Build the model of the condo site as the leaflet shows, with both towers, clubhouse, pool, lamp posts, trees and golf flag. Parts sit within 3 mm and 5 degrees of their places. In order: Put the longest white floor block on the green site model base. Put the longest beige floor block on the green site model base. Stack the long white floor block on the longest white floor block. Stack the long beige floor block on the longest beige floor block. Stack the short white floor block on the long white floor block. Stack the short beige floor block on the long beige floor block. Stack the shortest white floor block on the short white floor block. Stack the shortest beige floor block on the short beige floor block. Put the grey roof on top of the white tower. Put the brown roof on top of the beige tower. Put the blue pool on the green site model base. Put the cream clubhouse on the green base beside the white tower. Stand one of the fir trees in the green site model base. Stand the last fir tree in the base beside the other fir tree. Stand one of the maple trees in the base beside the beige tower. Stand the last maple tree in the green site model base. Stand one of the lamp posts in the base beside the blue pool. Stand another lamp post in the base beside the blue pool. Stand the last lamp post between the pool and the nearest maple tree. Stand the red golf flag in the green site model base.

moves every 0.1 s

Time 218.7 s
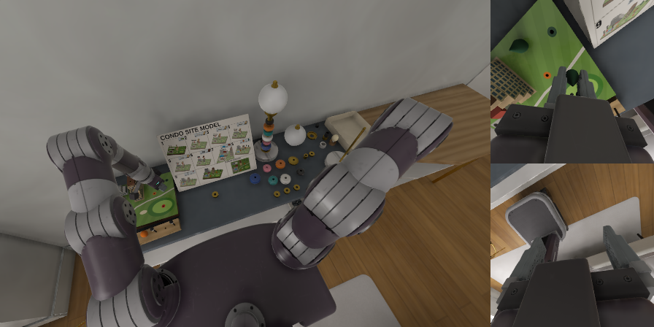C556 R576682314500600500600500508094e570555309 L405695353509599514588499453021e416576314

L490496552512495495500
L492496537507496497500
L495497521
L497497509
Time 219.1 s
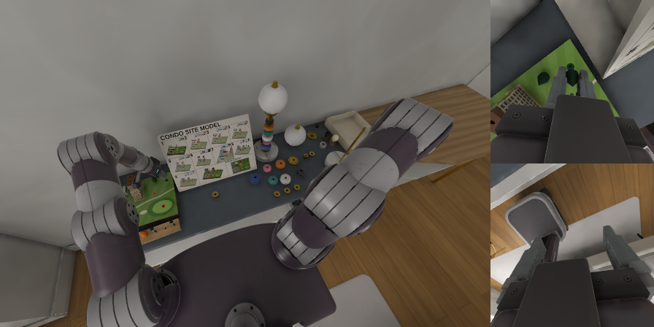C556 R576682314500600500600500508094e570555308 L402694367512597523590499457021e414583316

hold
hold
hold
L500508499500500501500
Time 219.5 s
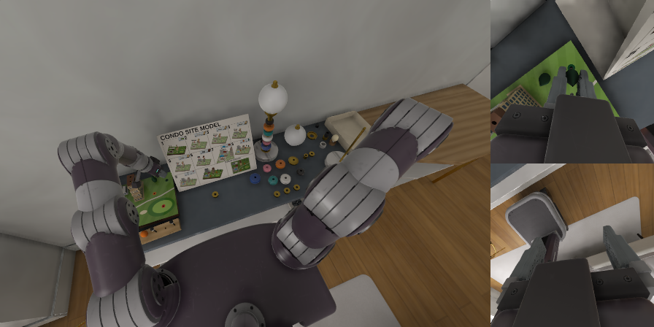C556 R576682314500600500600500508094e570555308 L402694368511597523590500457021e414583316

L500515499
L500514499501500501500
L500509498
L500505499
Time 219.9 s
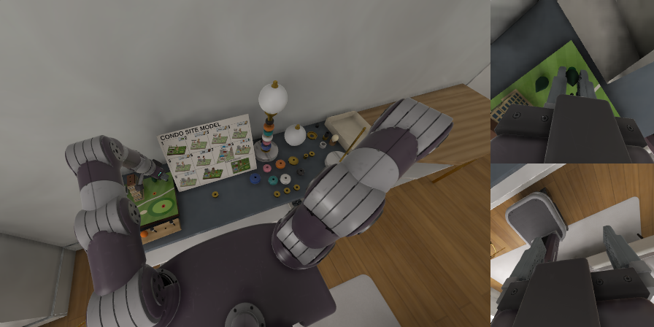C556 R576682314500600500600500508094e570555308 L402700367510597524590501457021e414587317

L500504499
L500504499
L500504499
L500502499
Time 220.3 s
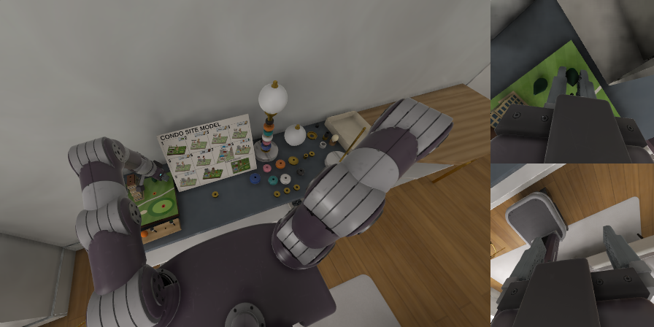C556 R576682314500600500600500508094e570555308 L402702367510597523590501457021e414589318

L500500499
hold
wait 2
L500505499
L500509499
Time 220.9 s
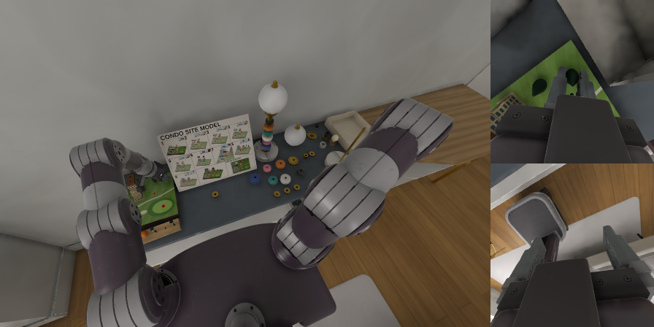C556 R576682314500600500600500508094e570555309 L402704367510597523590501457021e414590318

L500507499
L500502499500499500510
L500500499
hold
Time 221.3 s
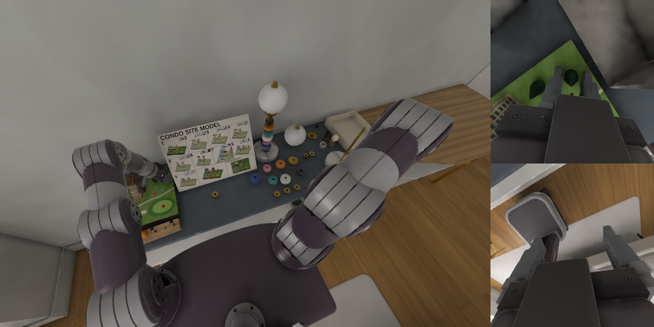C556 R576682314500600500600500508094e570555308 L402705367510597523591501458031e414592318

hold
hold
hold
hold
L500479499
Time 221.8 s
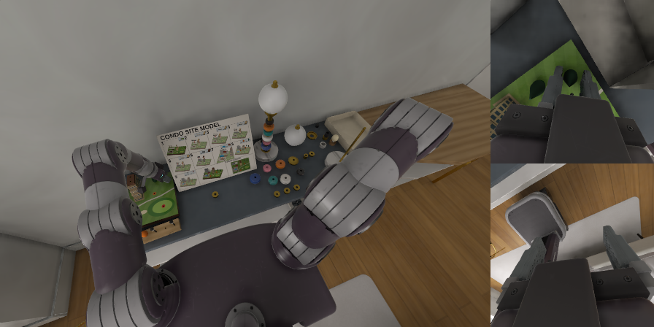C556 R576682314500600500600500508094e570555308 L402705367510597523591501458031e414592318

L500462496
L498466477498500501500
L496480455495500502505
L494492443492499503500
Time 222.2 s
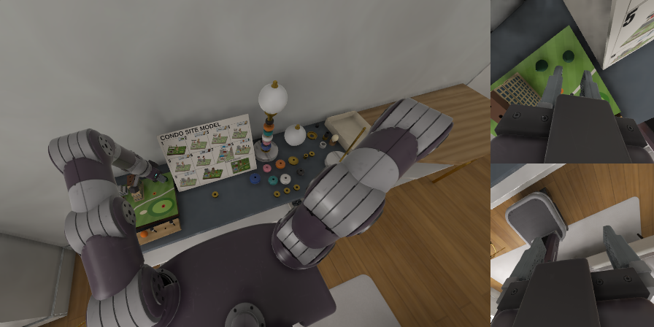C556 R576682314500600500600500508094e570555308 L401692358508597521591501458036e414577313

L494499439490499504500
L494502437488499504500
L494502437488499505500
L494501437491499504500
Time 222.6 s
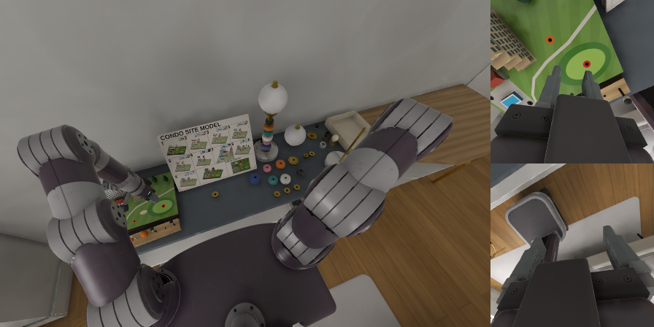C556 R576682314500600500600500508094e570555309 L399692332502600506591501459036e411570308

L496501440494499502500
L497502449
L497502460498499500500
L497502465
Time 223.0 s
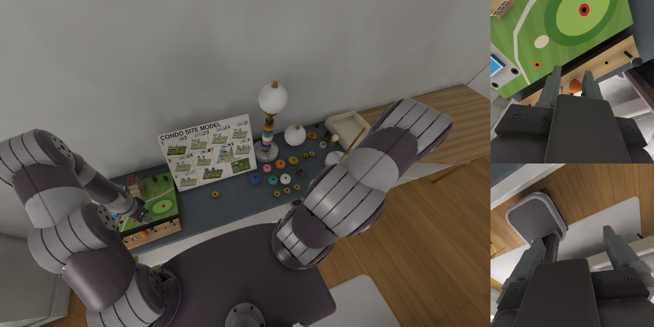C556 R576682314500600500600500508094e570555309 L397693312500600501592501461036e405567302

L497503469
L498506473
L499506481500499500500
L500502491
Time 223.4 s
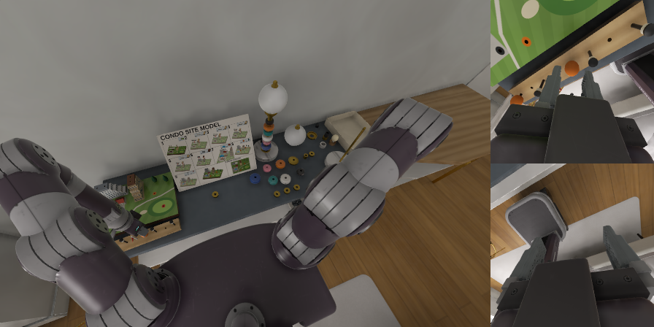C556 R576682314500600500600500508094e570555309 L397695301500600501592500461036e400568298

hold
hold
L500500500
L499502499
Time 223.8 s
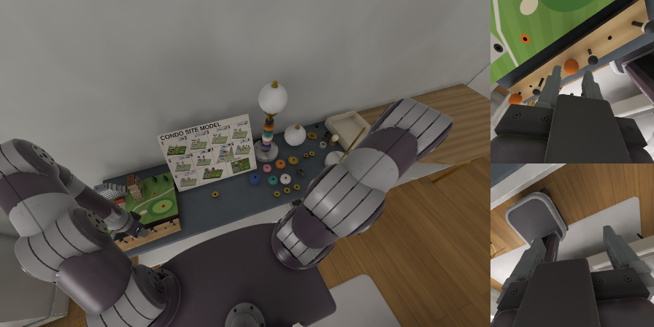C556 R576682314500600500600500508094e570555309 L397695300500600500592501462036e400568297

L499504499499501500500
L499510500
L500517500
L500519500
